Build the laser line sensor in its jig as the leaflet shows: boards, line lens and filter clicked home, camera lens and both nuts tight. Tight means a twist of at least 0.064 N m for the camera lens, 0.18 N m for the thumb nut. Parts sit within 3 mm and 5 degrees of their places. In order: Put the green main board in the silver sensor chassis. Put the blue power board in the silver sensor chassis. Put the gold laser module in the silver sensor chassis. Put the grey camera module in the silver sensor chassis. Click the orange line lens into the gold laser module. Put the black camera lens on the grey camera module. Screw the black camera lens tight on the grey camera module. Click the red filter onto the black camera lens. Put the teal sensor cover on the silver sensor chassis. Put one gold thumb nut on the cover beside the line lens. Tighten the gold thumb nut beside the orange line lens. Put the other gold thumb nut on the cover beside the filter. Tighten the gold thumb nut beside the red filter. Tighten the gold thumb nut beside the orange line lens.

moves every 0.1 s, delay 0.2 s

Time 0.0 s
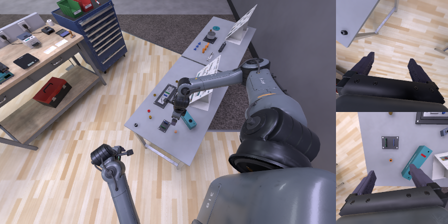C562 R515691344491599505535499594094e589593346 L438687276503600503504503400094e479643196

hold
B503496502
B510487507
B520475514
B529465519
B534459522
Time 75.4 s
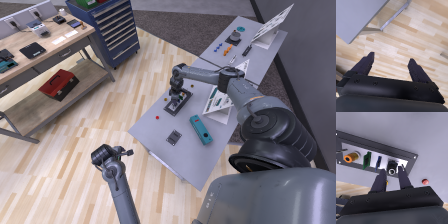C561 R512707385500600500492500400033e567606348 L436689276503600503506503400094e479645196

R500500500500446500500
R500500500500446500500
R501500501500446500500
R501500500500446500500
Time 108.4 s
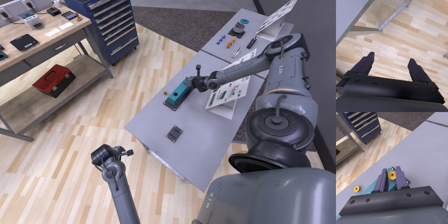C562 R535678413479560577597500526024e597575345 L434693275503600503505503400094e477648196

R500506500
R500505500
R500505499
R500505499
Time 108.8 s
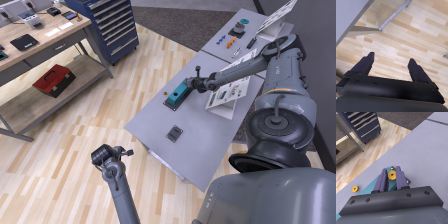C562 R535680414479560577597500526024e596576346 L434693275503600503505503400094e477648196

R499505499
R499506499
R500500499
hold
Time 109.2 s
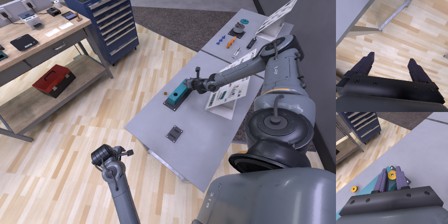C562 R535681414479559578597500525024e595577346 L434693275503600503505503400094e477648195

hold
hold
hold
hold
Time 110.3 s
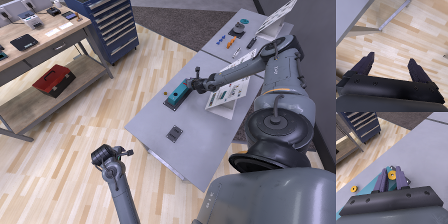C562 R535681414480560578597500525024e595577346 L434693275503600503505503400094e477648195

hold
R501500501499500500500
R500499500496498499500
R499497501492495497500
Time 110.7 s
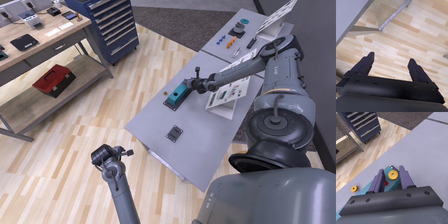C562 R535681413480560578597500526041e595577346 L434693275503600503505503400094e477648196

R499497502487493495500
R499497502484491494500
R499498501482490493500
R499500501480489492500
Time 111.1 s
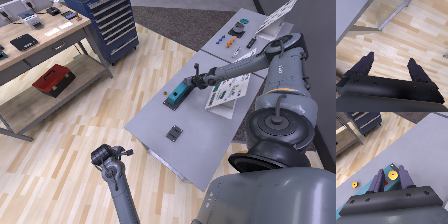C562 R534681414478570568595499532041e597574345 L434693275503600503505503400094e477648196

R498501501480489491500
R498501500481489489500
R498503500481488488500
R499504498482488488500
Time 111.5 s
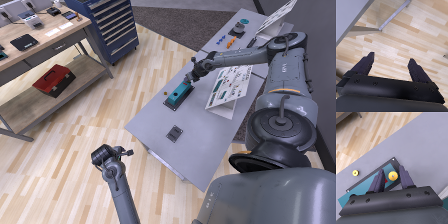C562 R534680414478588542588499547041e595574346 L434693275503600503505503400094e477648196

R502505494483489488500
R505506492485491488500
R504505494489493490500
R502505497493495493500
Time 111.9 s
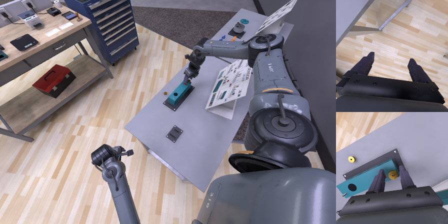C562 R534682413490599513578500563041e581578352 L434693275503600503505503400094e477648195

R501503499496497496500
R501501500499499498460
hold
hold
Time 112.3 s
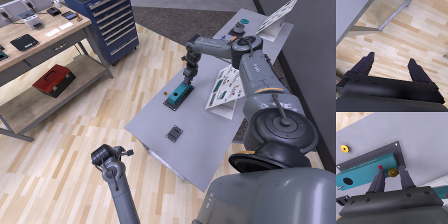C562 R535684411500600500573500569041e569582354 L434693275503600503505503400094e477648195

hold
hold
hold
hold
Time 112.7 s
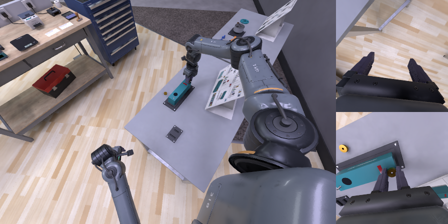C562 R535684411501600501573499569024e569582354 L434693275503600503505503400094e477648195

hold
R499501499499507500500
R499501499499518501500
R498501499499533501500
R498501499500546501500
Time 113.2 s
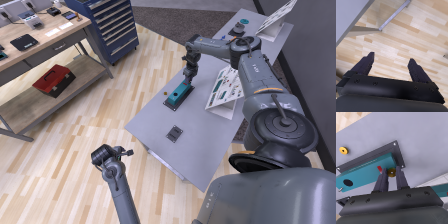C562 R535684411501600500578499562024e569582354 L434693275503600503505503400094e477648195

R498501499500552501500
R498501499500554500500
R498501499500554500500e500501500
R498501499500554501500
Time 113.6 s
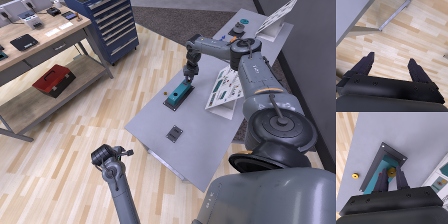C562 R535684411500600500600500497024e569583354 L434693275503600503505503400094e477648195

R499502499500554501500
R499502499500554500500
R499501499500554500500
R498501499500554501500
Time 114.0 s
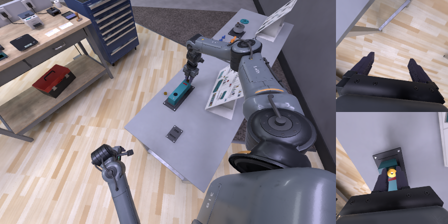C562 R535684411500600500566500425024e570584354 L434692275503600504505503400094e477648195

R499502499500554501500
R499502499500553500500
R499502499500554500500
R499502499500554500500
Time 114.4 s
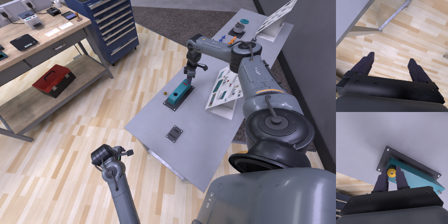C562 R535684411500600500489500401024e570586353 L434692275503600503505503400094e477648195

R499502499500553500500
R499501499500554500500e500500499
R499502499500554500500
R499502499500554500510
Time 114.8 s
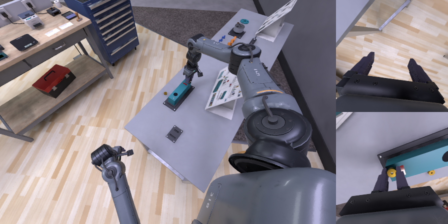C562 R535684411500600500420500440024e570588353 L434693275503600503505503400094e477648195

R499502499500554500500
R499502499500550500500
R499502499500531500500
hold
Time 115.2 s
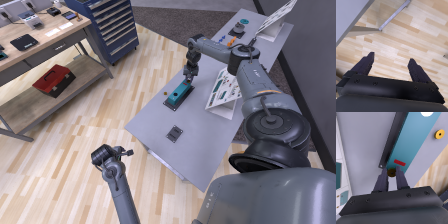C562 R535684411500600500402500518024e570589353 L434693275503600503505503400094e477648195

hold
R501499501500500500500
hold
hold
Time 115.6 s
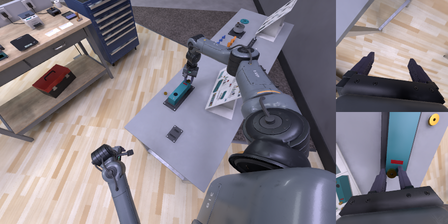C562 R535684411501600500406500535034e570590353 L434693275503600503505503400094e477648196

R500500500500475500500
R500500500500450500500
R500500500500443500500
R500500500500443500500
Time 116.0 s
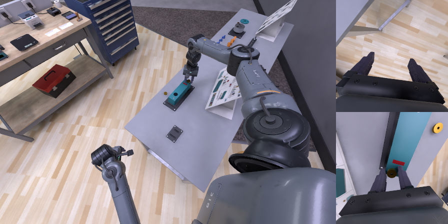C562 R535684411500600500400500509034e570590353 L434693275503600503505503400094e477648195

R500499500500442500500
R500500500500442500500
R500500500500442501500
R500500500500443500500e500493501
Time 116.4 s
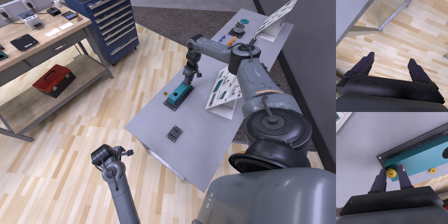C562 R535684411500600500430501429034e570588353 L434693275503600503505503400094e477648195

R500499500500442500500
R499499500500442500500
R500500500500443500500
R501501500500442500500
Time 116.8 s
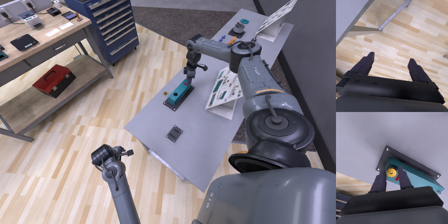C562 R535684411500600500511500401034e570586354 L434693275503600503505503400094e477648196

R500500500500442500500
R500500500500442500500
R500500501500442500500
R500500500500442500500
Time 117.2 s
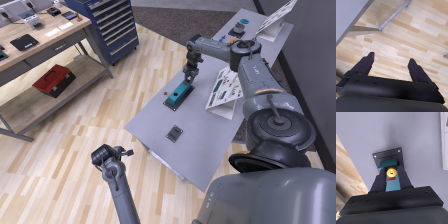C562 R535684411500600500584500446034e570585354 L434693275503600503505503400094e477648195

R500499500500442501500
R500499500500442501500e500492501
R500500500500442500500
R500500500500443500500
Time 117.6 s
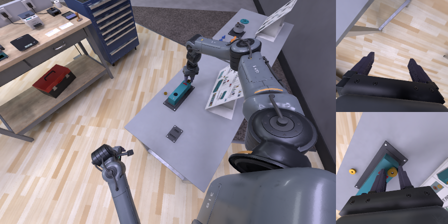C562 R535684411500600500595501531034e569583354 L434693275503600503505503400094e477648196

R500500500500442500500
R500500500500442500500
R500500500500442500500
R500500500500450500482
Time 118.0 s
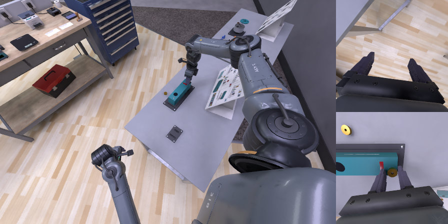C562 R535684411500600500535500594034e568581355 L434693275503600503505503400094e477648196

R500500500500492500500
R500500500500536500500
R500500500500554500500
R500500500500557500500
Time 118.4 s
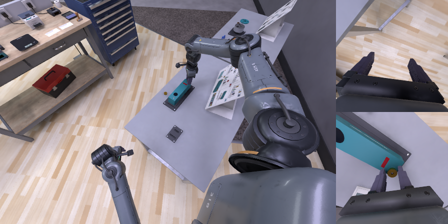C562 R535684411500600500500500600034e568580355 L434693275503600503505503400094e477648196

R500500499500558500500
R500500499500558500500
R500500499500558500500e501500500
R499500499500558500500
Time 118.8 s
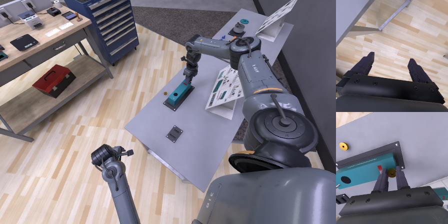C562 R535684412500600500577500564025e569582354 L434693275503600503505503400094e477648195

R499500498500558500500
R499500498499557500500
R499500498499557500500
R499500498500558500500
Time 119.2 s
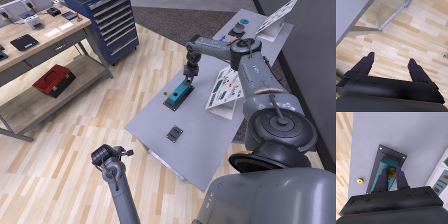C562 R536684412500600500598500480024e569583354 L434693275503600503505503400094e477648195

R499500498500558500500
R498500499499558500500
R498500499499558501500
R498500499500558501500
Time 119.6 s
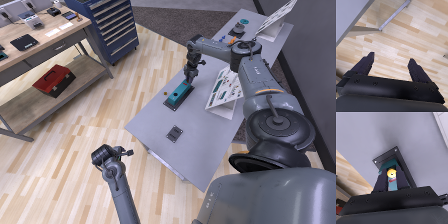C562 R536684412500600501546500411024e570585354 L434693275503600503505503400094e477648195

R498500499500558500500
R498500499500557500500e500501500
R498500499500557500500
R499500500500558500500
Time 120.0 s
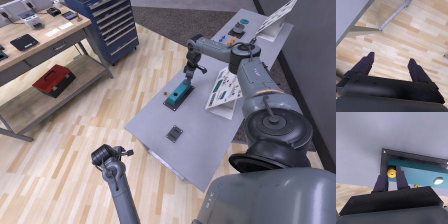C562 R536684412500600501460501408024e570587353 L434693275503600503505503400094e477648195

R499500500500558500500
R499500500500558500510
R499500500500558500509
R499500500501554500500
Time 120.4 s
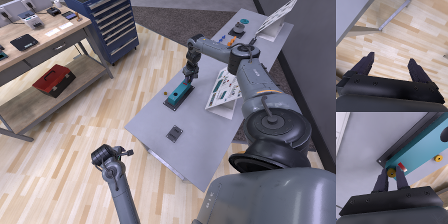C562 R535684411501600500404501473024e570589353 L434693275503600503505503400094e477648196

R500500500501533500500
R501500500500511500500
hold
hold
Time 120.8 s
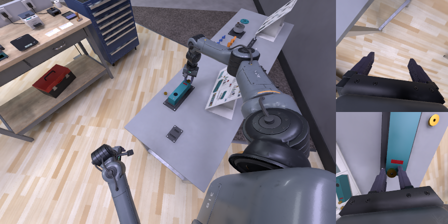C562 R535684411500600501406500535033e570590353 L434693275503600503505503400094e477648196

hold
hold
R500500500500475500500
R500500500500451500500
R499500500500443500500e500492502
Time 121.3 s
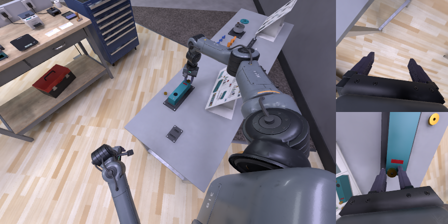C562 R535684411501600500406500535033e570590353 L434693275503600503505503400094e477648196

R499500500500442500500
R500499500500442500500
R501500500500442500500
R500500500500442500500
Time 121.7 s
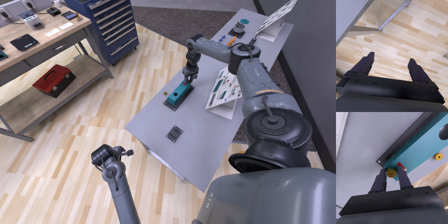C562 R535684411500600501410501456033e570588353 L434693275503600503505503400094e477648196

R500500500500442500500
R500500500500442500500
R500500500500443500500
R500500500500443500500
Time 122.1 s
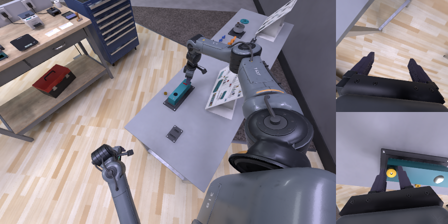C562 R535684411500600501478501402033e571586353 L434693275503600503505503400094e477648196

R500500500500442500500
R500500500500442500500
R500500500500442500500e497494502
R500500500500442500500
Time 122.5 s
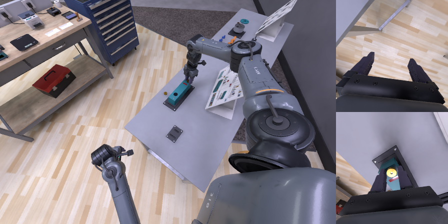C562 R535684411499600500562501421033e570585354 L434693275503600503505503400094e477648195

R500500500500442500500
R500500500500442500500
R500500500500442500500
R499500500500442500500
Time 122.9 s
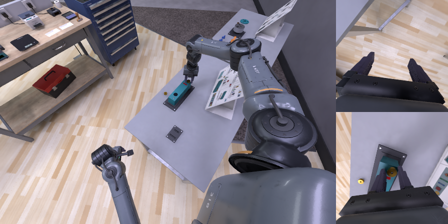C562 R535685411500600500600500499033e569583354 L434693275503600503505503400094e477648195

R500500500500443500500
R500500500500443500500
R501500500500442500500
R500500500500442500500
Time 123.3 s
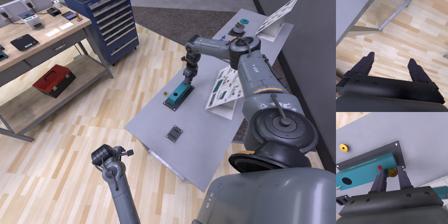C562 R535685411500600500564500577033e568582355 L434693275503600503505503400094e477648195

R500500500499451500482e497493500
R500500500499491500500
R499499501500535500500
R501500500500555500500
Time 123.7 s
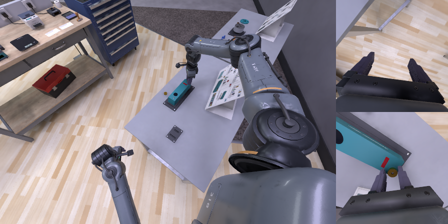C562 R535685411501600500486500599033e568580355 L434693275503600503505503400094e477649195

R501500500500558500500
R500500499500557500500
R500500499500558500500
R500500499500558500500
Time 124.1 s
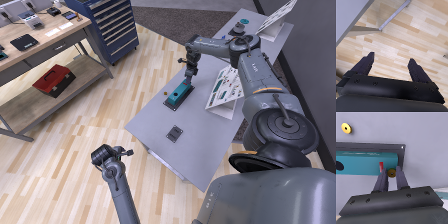C562 R535684412500600499552501585024e568581355 L434693275503600503505503400094e477648195

R500500498500558500500
R500500498500558500500
R499501498499558500500
R499501498499558500500
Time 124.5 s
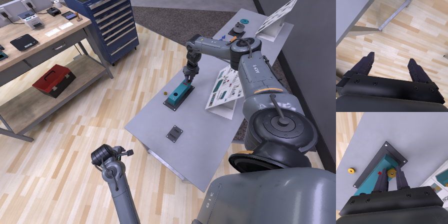C562 R535684412499600500599501513024e570583354 L434693275503600503505503400094e477648195

R499500498499557500500
R499500498499557500500e499501500
R498500498500558500500
R498500499500558500500
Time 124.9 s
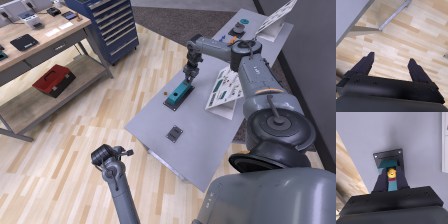C562 R536684412499600500573501431024e570585354 L434693275503600503505503400094e477648195

R498501499499557500500
R498500499500558501500
R498500499500558501500
R499500499500558500500
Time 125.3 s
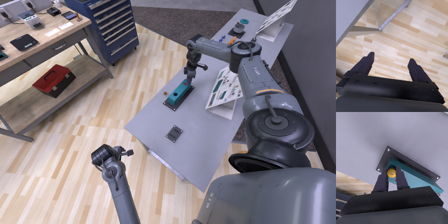C562 R536684412500600500493501400024e570586354 L434693275503600503505503400094e477648195

R499500500500558500500
R499501500500557501500
R499501500500557500510e499501499
R499501500500558500500
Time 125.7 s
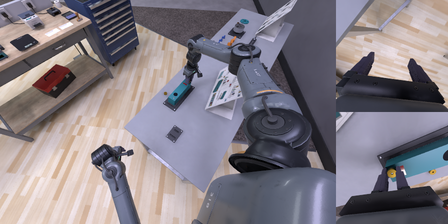C562 R536684411501600501418501443024e570589353 L434693275503600503505503400094e477648195

R499501500500554500500
R500500500500533500500
R500500500500511500500
hold
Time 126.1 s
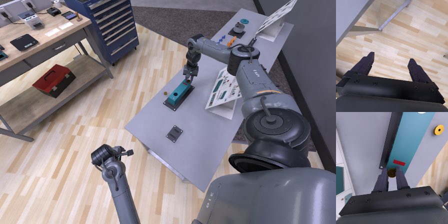C562 R535684411501600500403501526024e570590353 L434693275503600503505503400094e477648195

hold
hold
hold
R500500500500476501500
R500500500500451501500
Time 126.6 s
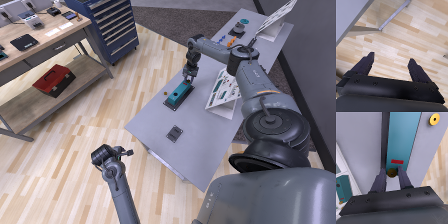C562 R535684411501600500406501535034e570590353 L434693275503600503505503400094e477648196

R500500500500443500500
R500500500500442500500
R500500500500442500500
R500500501500442500500
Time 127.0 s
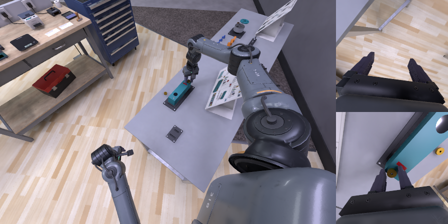C562 R535684411500600500406500466034e570589353 L434693275503600503505503400094e477648196

R500500501500442500500
R500500500500442500500
R501500500500442500500
R500500500500442501500e501492500
